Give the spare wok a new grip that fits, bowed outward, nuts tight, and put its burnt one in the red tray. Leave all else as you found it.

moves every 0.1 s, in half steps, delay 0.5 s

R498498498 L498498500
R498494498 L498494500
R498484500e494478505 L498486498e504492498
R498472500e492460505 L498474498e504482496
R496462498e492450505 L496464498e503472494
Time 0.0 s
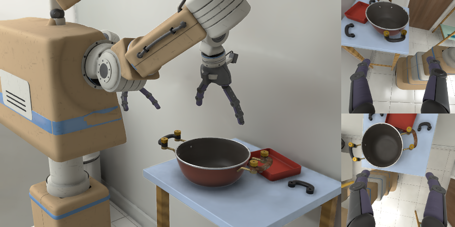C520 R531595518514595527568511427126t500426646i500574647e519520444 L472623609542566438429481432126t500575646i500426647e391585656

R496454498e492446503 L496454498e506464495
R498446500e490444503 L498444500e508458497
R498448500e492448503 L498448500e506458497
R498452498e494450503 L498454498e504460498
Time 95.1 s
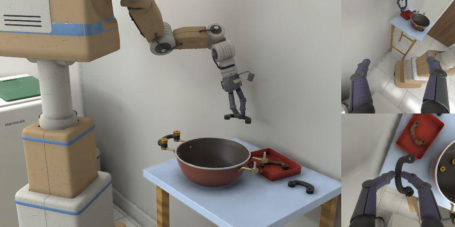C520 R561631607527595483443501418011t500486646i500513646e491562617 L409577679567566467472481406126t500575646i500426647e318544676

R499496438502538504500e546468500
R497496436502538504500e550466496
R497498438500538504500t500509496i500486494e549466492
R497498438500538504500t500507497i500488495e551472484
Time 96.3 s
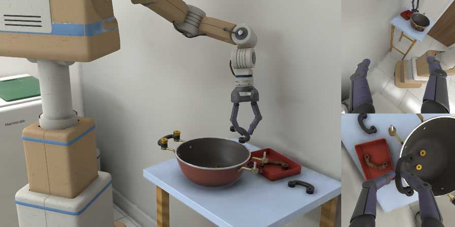C520 R559632568502597477401499488011t500486646i500513647e518546611 L410577678567566467472481406126t500575646i500426647e318544676

R497496440494536501500
R495498442492536501500
R495498442492534501500
R496496454494526501500
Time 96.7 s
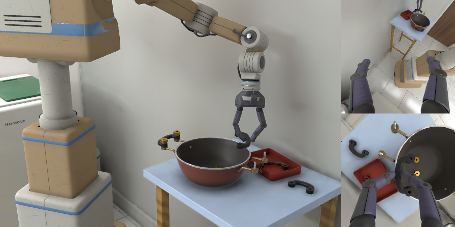C520 R559632555493596475401497517011t500486646i500513647e526545601 L410577678567566467472481406126t500575646i500426647e318544676

R497496468496518500500
R498496478496514500500
R497496484498510500500
R497496490
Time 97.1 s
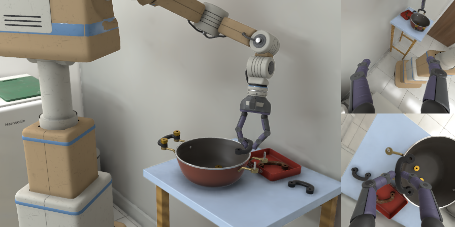C520 R558633542485595472410498543011t500486646i500513647e532544590 L410577678567566467472481406126t500575646i500426647e318544676

hold
hold
hold
hold
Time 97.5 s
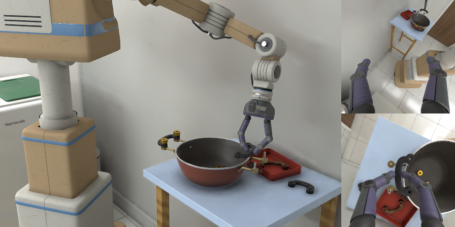C520 R558633535481594472416500555011t500486646i500513647e534543585 L410577678567566467472481406126t500575646i500426647e318544676

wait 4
R496498500
hold
R496496500
hold
hold
R514498495
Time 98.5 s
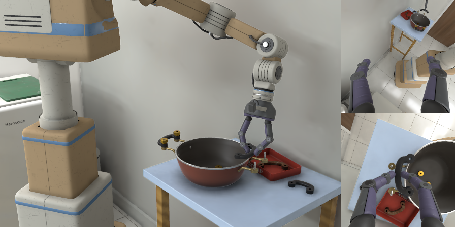C520 R558633535481594472417499556011t500486646i500513647e534544584 L410577678567566467472481406126t500575646i500426647e318544676

R531498491500502500500
R543498488
R545498488500500500500
R535502491
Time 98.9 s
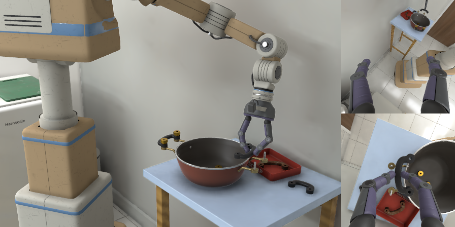C520 R558633535481594472417499556011t500486646i500513647e534544585 L410577678567566467472481406126t500575646i500426647e318544676

R524502494
R512498499
hold
hold
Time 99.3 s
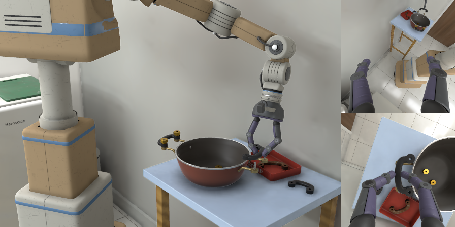C520 R566633533479594472417499556011t500486646i500513647e538541572 L410577678567566467472481406126t500575646i500426647e318544676

hold
hold
R496502498e501502510 L498502498e508510499
R496508498e501508512 L498510498e510520499
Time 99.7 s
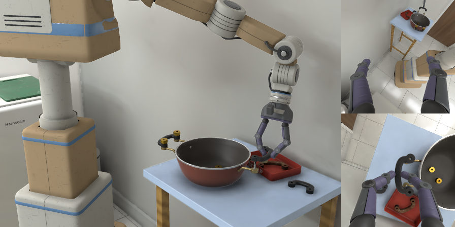C520 R570634533480594472417499556011t500486646i500513646e538540563 L410577678567566467472481406126t500575646i500426647e318544676

R496508500e501512506 L496512498e508520499
hold
R496496498
hold
hold
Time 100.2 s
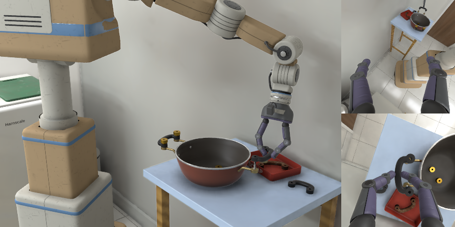C520 R570635533480594472417499556011t500486646i500513646e538541564 L410578678567566467472481406126t500575646i500426647e319546676

L498498498
R496500498 L498500498
R496510498e500512504 L498510498e504512502
R496520498e501524506 L496524498e502526502
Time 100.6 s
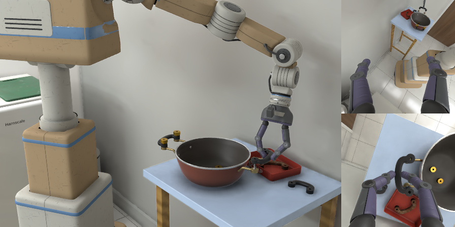C520 R570636533480594472417499556011t500486646i500513646e539541564 L410579679567566467472481406126t500575646i500426647e319547676

R496524500e500528504 L496526498e502530502
R498514500e500518500 L498514498e504516502
Re498504500
hold
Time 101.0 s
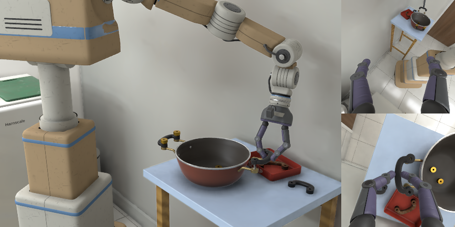C520 R570637532480594472417499556011t500486646i500513646e538542564 L410580679567566467472481406126t500575646i500426647e319548676

hold
hold
Ri500489495 L496498498
Rt500504499i500495498
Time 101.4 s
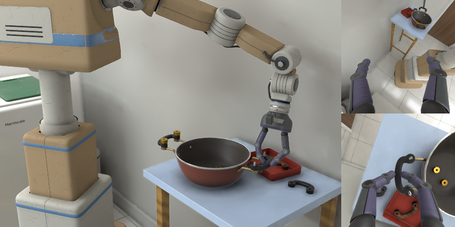C520 R570641533480594472417499556011t500486646i500513646e539546565 L410584679567566467472481406126t500575646i500426647e319552676

Rt500499500i500501500
Rt500497500i500502500
Rt500496500i500504500
Rt500489500i500512500
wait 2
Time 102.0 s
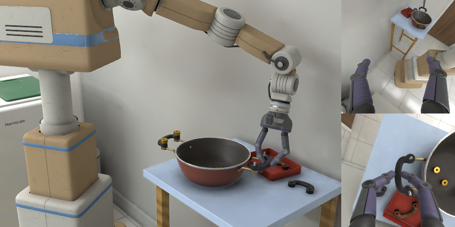C520 R570641533480594472417499556012t500485646i500514647e539546565 L410584678567566467472481406126t500575646i500426647e319552676

hold
Ri500501500
hold
hold
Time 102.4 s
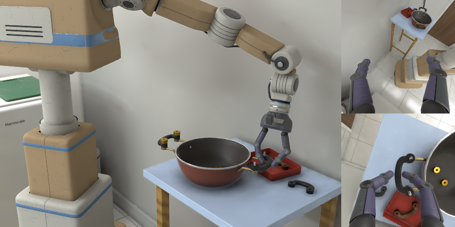C520 R570641533480594472417499556027t500477646i500521647e539546565 L410584678567566467472481406126t500575646i500426647e319552676

R496494498
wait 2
R494480501
R494452501500498500500
R490450503504490496500
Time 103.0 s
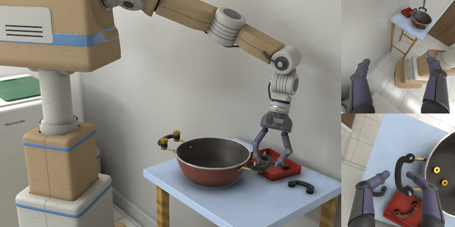C520 R570641533480594472417499556037t500473646i500526647e539546565 L410584678567566467472481406126t500575646i500426647e319552676

R488466505507478489500
R487480507509468485500
R487488507507466485500
R486490505505464486500
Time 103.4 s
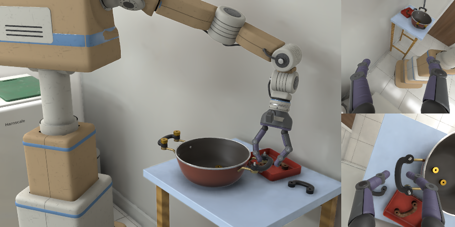C520 R570637533480594472417499556037t500473646i500526647e539544569 L410584678567566467472481406126t500575646i500426647e319552676

R484492505505464484500
R485492507503464484500
R485492507501466484500
R485492507501466484500
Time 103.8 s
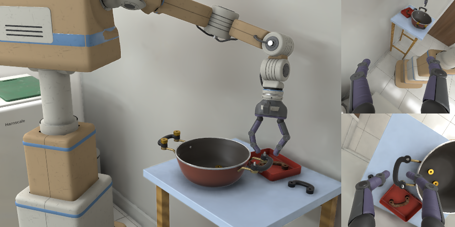C520 R568632534495597475408505538037t500473646i500526647e536546586 L410584679567566467472481406126t500575646i500426647e319552676

R485494507499466484500
R485494507496466482500e466530525
R484494505496466482500
R485494507494466482500
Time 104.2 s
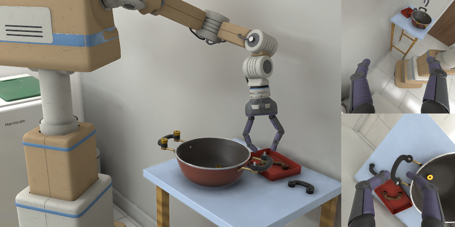C520 R566631536513597478402516512037t500473646i500526647e530551596 L410584678567566467472481406126t500575646i500426647e319552676

R485494507492466483500
R487494507492470483500
R488494505493474485500
R490494503495480488500
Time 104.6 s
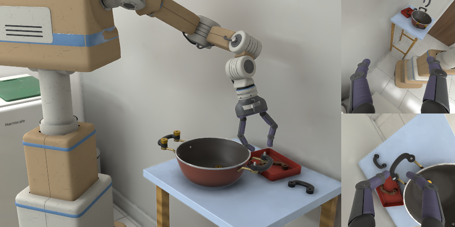C520 R564630538531593481405528486037t500473646i500526647e524557601 L410584679567566467472481406126t500575646i500426647e319552676

R492496501495488492500
R496498500498494496500
R498496500
hold
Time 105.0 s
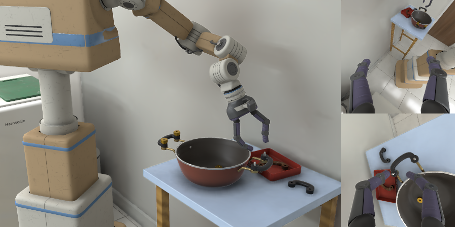C520 R562629540546588485415538464037t500473646i500526647e516563605 L410584679567566467472481406126t500575646i500426647e319552676

hold
hold
hold
hold
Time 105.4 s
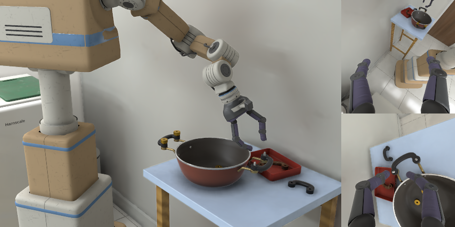C520 R561629541549586486419540458037t500473646i500526647e514564606 L410584679567566467472481406126t500575646i500426647e319552676

R500498498
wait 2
R498496498496494500500
R498496498476460506500
R498496498457426512500
R498496498449410512500
R498496498445404515500
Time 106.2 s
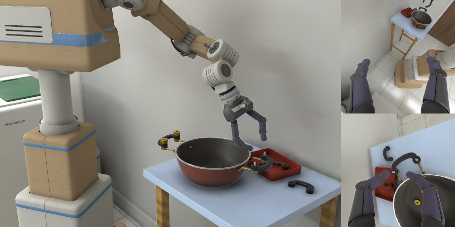C520 R561629541549586486419540458037t500473646i500526647e514564605 L410584679567566467472481406126t500575646i500426647e319552676

R498498498445404515500
R498498498445404515500
R498496498447406515500
R498496498445404515500
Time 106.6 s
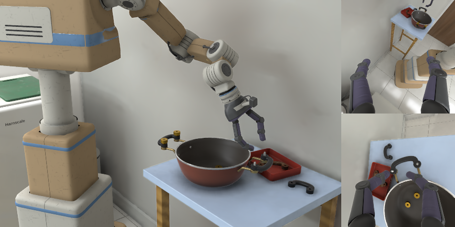C520 R562629541549586486433527431037t500473646i500526647e509569604 L410584679567566467472481406126t500575646i500426647e319552676

R498496498447406513500
R498496498447406513500
R498496498447404515500
R498496498445404515500
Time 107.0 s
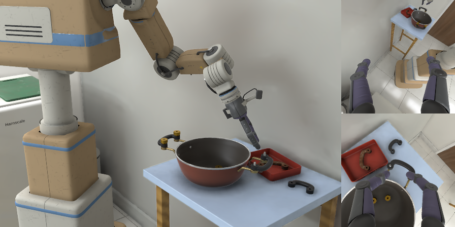C520 R562629541549586485505481402037t500473646i500526647e492585593 L410584679567566467472481406126t500575646i500426647e319552676

R500496498447408513500
R500496500449408512500
R500496500447406515500
R500496498447406515500
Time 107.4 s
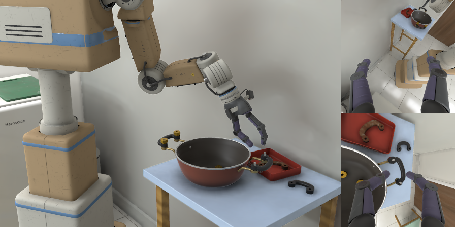C520 R561629541549586485567452444037t500473646i500526647e480591581 L409584679567566467472481406126t500575646i500426647e319552676

R498498498447404515500
R498498498447404513500
R500496500445404513500
R498496502449412514500
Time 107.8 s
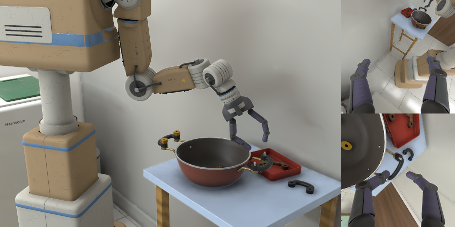C520 R561629541549586486586454522037t500473646i500526647e473593573 L409584679567566467472481406126t500575646i500426647e319552676

R485498511469440515500
R472500526489472517500
R455500542498482522500
R446500551500480526500e489500489
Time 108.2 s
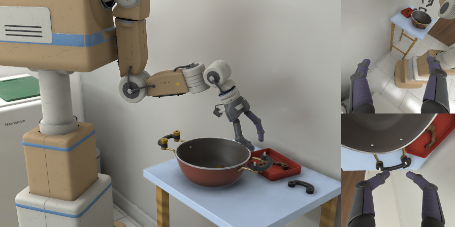C520 R561629541550586486549486586037t500473646i500526647e469593569 L409584679567566467472481406126t500575646i500426647e319552676

R445504557501478530500e494500495
R445514555501480532500
R450530548503480532500
R456550544505480532500
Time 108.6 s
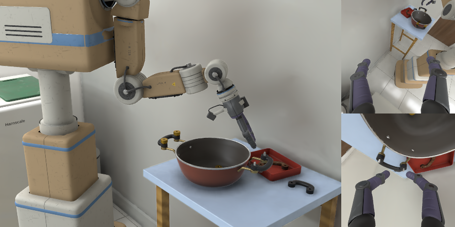C520 R558629544545588487514508599037t500473646i500526647e467593565 L409584678567566467472481406126t500575646i500426647e319552676

R467570535507480530500
R476582524508482527500
R485574515506488522500
R491556509503492514500
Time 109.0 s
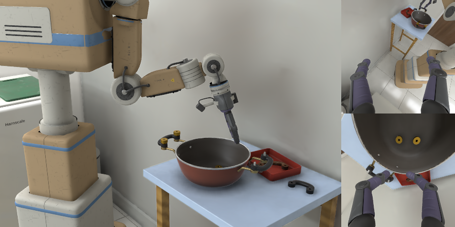C520 R545631557525596492495510599037t500473646i500526647e465593564 L409584679567566467472481406126t500575646i500426647e319552676

R494528501503496508500
R498506498
hold
hold
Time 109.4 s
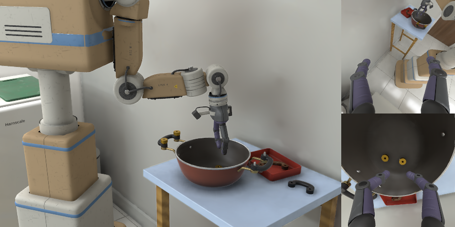C520 R538647564505600499479502598037t500473646i500526647e468593568 L409584679567566467472481406126t500575646i500426647e319552676

R500498498
hold
hold
hold
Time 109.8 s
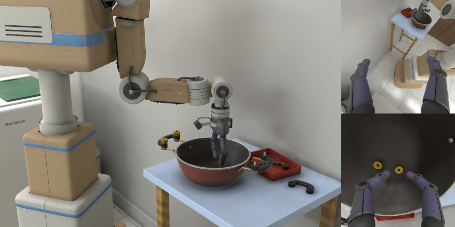C520 R537653565500600500477500597037t500473646i500526647e469593568 L409584678567566467472481406126t500575646i500426647e319552676

hold
R500512500
R502526504
R502530502
R500526500
R498518498
R498510498
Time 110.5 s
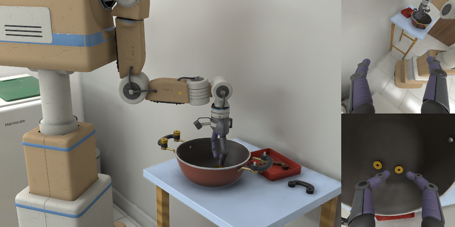C520 R537654565500600500477500597037t500473646i500526647e469593568 L409584679567566467472481406126t500575646i500426647e319552676

R498504498
hold
hold
Rt500505500i500495500
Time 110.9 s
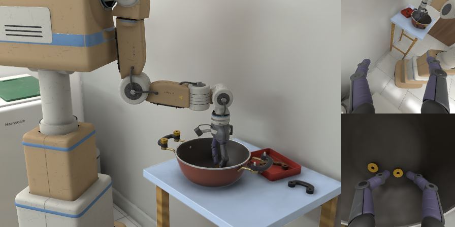C520 R538660566500600500477500597037t500473646i500526647e470593567 L409584679567566467472481406126t500575646i500426647e319552676

hold
Rt500505500i500495500
Rt500505500i500495500
Rt500505500i500495500
Rt500505500i500495500
